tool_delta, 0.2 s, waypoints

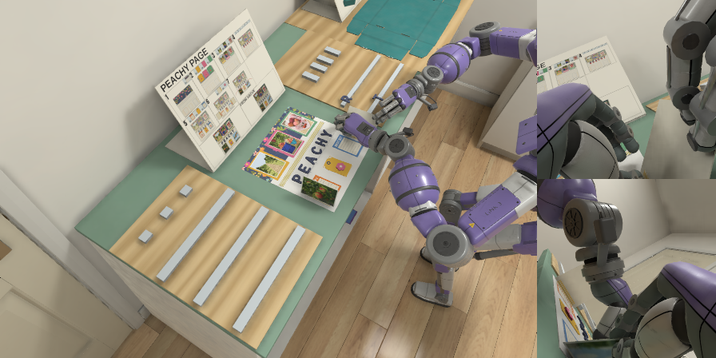R 342 887 845, -79 56 -26, -28 -70 -66, 0, tips 15 40 125, 24 52 126, 6 52 125, -10 41 61. L 241 924 840, -33 78 53, 67 59 -45, 17, tips 15 -33 124, 24 -64 125, 6 -64 125, -10 -40 66. Base. Camera 947, 0 82 57, 100 0 0

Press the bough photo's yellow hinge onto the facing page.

R500500500500500500500t500505498i499497499m500497499r500500500 L500499498500500500503t500504501r500500500 B500500500
